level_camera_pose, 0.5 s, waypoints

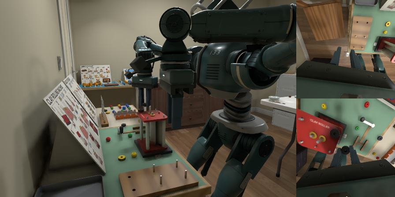R -16 202 807, 0 100 0, -80 0 59, 24. L 58 146 412, 0 100 0, -14 0 99, 29. Base. Camera 372, 0 22 98, 100 1 0
R496550452500600500420500559024 L515536353500600500486500599029 B500500500

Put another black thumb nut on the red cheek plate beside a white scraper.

R507548444500600500400500507000
